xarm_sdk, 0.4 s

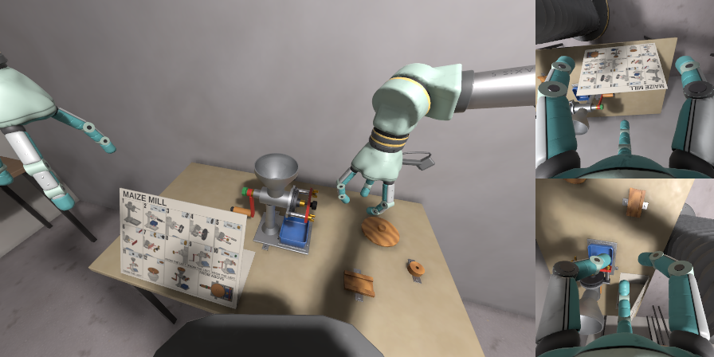R 441 -215 1125, 0 1 -100, -80 60 1, 47, tips 0 -31 146, 28 14 146, -28 15 147. L 358 337 1269, 0 0 -100, -18 98 0, 142, tips 0 82 146, 70 -41 147, -71 -41 146. Base. Camera 111 2 1469, 76 1 -65, 1 -100 0
right.set_servo_cartesian([440.8, -215.4, 1125.1, 179.7, 0.1, -126.5])
right.set_gripper_position(280)
right.move_thumb(0.0, -31.4, 146.4)
right.move_index(27.8, 14.2, 146.4)
right.move_middle(-27.8, 14.8, 146.6)
left.set_servo_cartesian([357.7, 336.9, 1269.3, 179.8, 0.0, -169.7])
left.set_gripper_position(850)
left.move_thumb(0.0, 82.2, 146.4)
left.move_index(70.3, -40.6, 147.1)
left.move_middle(-70.9, -40.9, 146.4)
base.move(0.0, 0.0, 0.0)

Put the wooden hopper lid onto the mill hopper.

right.set_servo_cartesian([486.0, -287.6, 1044.5, 180.1, -0.1, -129.6])
right.set_gripper_position(270)
right.move_thumb(0.0, -30.4, 146.4)
right.move_index(26.6, 14.6, 146.4)
right.move_middle(-26.8, 15.0, 146.6)
left.set_servo_cartesian([357.1, 337.0, 1269.4, 179.8, 0.0, -169.7])
left.move_thumb(0.0, 82.7, 146.3)
left.move_index(70.6, -40.9, 147.0)
left.move_middle(-71.0, -41.0, 146.3)
